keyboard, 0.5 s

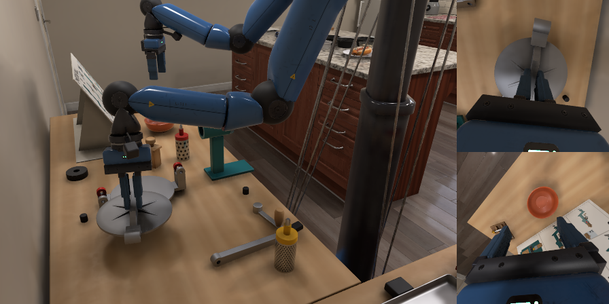R -259 320 1285, 0 100 0, -11 0 -99, 94. L -211 445 645, 4 97 -25, -98 -1 -19, 14. Base. Camera 532, 0 45 89, 100 1 0

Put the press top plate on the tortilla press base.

L> a4 r4 w18 e20 x13
